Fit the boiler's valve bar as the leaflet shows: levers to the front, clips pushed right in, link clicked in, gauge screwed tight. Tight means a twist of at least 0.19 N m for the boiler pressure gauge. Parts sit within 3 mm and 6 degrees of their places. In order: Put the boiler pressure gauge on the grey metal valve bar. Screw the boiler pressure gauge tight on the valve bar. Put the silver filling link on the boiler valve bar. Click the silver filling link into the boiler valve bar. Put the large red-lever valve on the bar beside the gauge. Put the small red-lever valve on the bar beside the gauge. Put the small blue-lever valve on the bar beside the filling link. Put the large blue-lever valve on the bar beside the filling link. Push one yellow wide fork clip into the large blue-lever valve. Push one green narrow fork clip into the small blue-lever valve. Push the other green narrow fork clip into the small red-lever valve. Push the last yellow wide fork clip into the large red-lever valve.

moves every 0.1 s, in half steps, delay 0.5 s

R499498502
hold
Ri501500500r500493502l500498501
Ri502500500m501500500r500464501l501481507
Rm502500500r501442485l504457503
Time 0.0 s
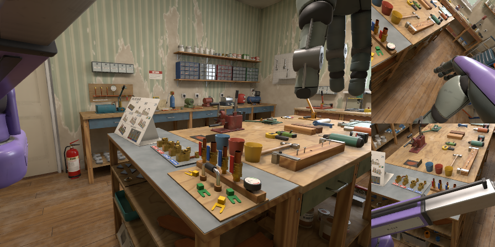C510 R534501297500600500578500562093t515490622i521603619m504605623r487605619l472601598e494458289

Rm502500500r503441464l509441481
Ri501500500r504464462l509453467
Rr503485473
hold
Rr500499495
Rr500500498l501499498 B501505500
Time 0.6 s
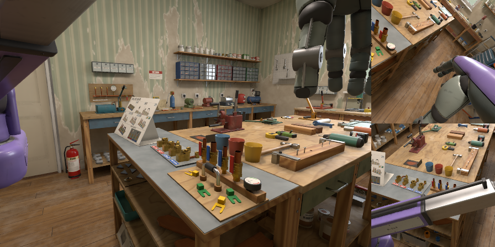C510 R534501297500600500578500562093t515490622i523603619m506605623r489546606l475556601e494458289

Rl501500498 B503518500
Rr500500499 B505532500
B507541500
B507540500
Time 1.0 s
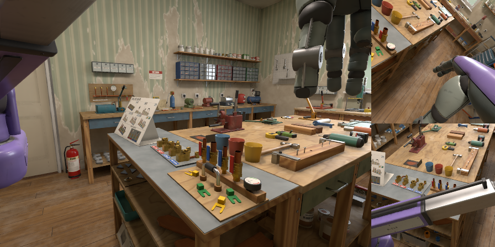C510 R534501297500600500578500562093t515490622i524603619m506605623r492531580l481533573e494458289

B505529500
B502514500
hold
R502502493
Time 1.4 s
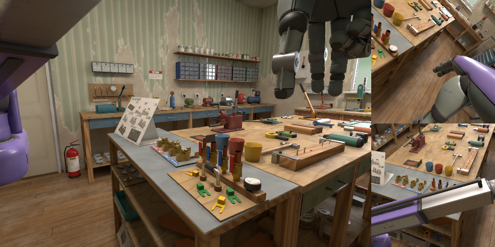C510 R529501306500600500578500562093t515490622i524603619m506605623r491532578l481532571e487458301

hold
hold
R507508519495498491500t500502500i500499500m500498500
R519520539491494484500t500505500i500496501m500495500
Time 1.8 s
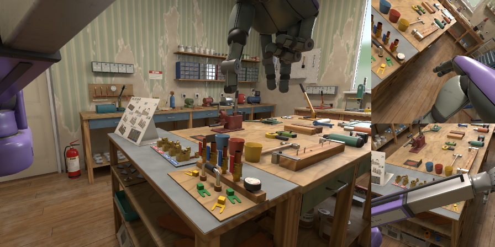C510 R524501315500600500578500562093t515490622i524603619m506605623r491532578l481533571e484458307

R537538567493488488500t500508500i500493502m500492500
R550552588497484495500t500510500i500491503m500490500
R554564600500480500500t500511500i500491502m500489500
R548570601501480504500t500505500i500491502m500495500
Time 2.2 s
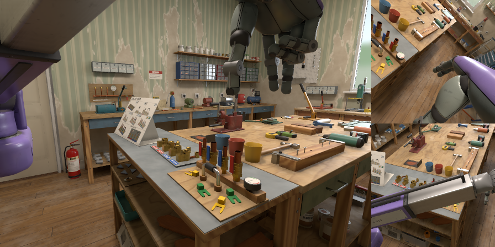C510 R524501315501600500578500562093t515490622i524603619m506605623r491532578l481533571e483459308

R539578599502478506500t500504500m500495500
R530584598503478505500t500503500
R525588595503478503500m500497500
R525588593501478504500t500501500
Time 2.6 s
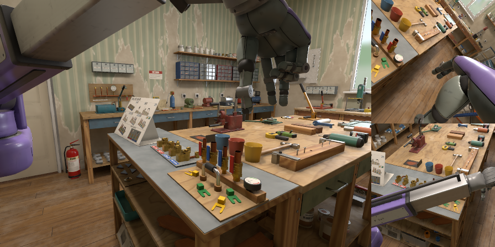C510 R534512332507600496570497571076t515502622i524593622m506593623r491532578l481533571e491469322

R525588593501478504500t500512499i499494500m500493499r500499497l501499498
R522590591501478504500t500501500i500501500m500499500r500500499l501500500
R521588587502480501500i500502500m500501500
R519584580502480501500r500500501
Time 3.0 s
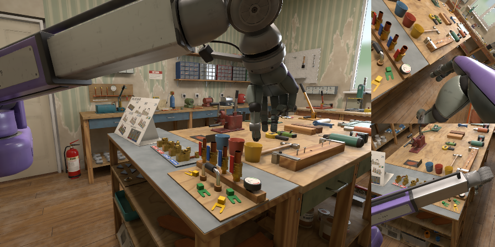C510 R541528350504600498560499580067t515506622i524587623m506589623r491532578l481533571e502484336

R514562560501486502500
R508536537500492500500t500499500
R503516518502496499500
hold
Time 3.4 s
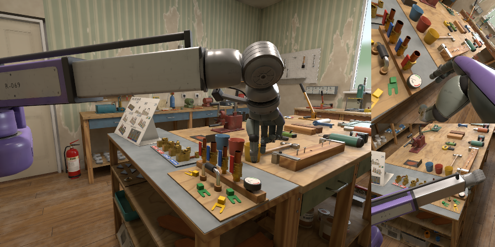C510 R546550372501600499545500589062t515510622i524587623m506586623r492531577l482532570e512500351

hold
hold
hold
hold
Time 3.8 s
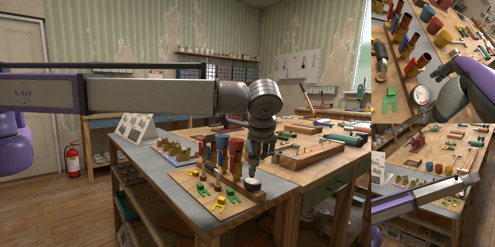C510 R549560381500600500538500593064t515508622i524588623m506587623r492531578l482532570e516509358

R498496499
hold
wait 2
R498510501498496501500
R500524500498494501500
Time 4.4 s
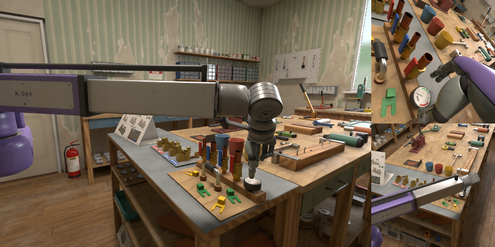C510 R549560381500600500538500593064t515508622i524588623m506587623r492531578l482532570e516509358

R502536499500494500500
R502542499500494500500t500502500i500501500m500498500
R500536500t500506500i500498500m500495500
R498526501500498500500t500509500i500494500m500492500
